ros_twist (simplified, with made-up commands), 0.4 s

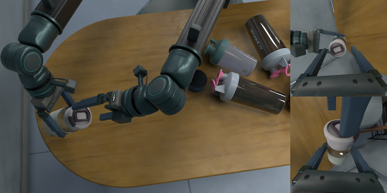R 900 98 104, 13 36 -92, 91 32 25, 73. L 850 156 171, 42 -64 -64, -32 55 -77, 80. Camera 943 400 868, -28 -21 -93, -60 80 0

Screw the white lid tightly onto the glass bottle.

right_twist: {linear: {x: -0.007, y: 0.086, z: 0.023}, angular: {x: 0.27, y: 0.08, z: -0.12}}
right_gripper: {position: 0.063}
left_twist: {linear: {x: -0.191, y: 0.078, z: 0.025}, angular: {x: -0.22, y: 0.12, z: -0.01}}
left_gripper: {position: 0.080}
